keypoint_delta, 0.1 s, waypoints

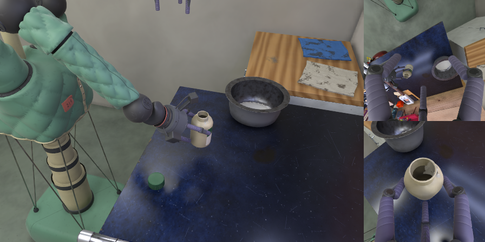R 50 610 689, 67 64 37, 68 -32 -66, 78. L -21 324 968, 0 100 0, 28 0 96, 102. Camera 1628, 0 64 77, 100 0 0

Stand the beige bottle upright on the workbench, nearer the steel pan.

R486530483502502492498499504 L500500501500500499500500499
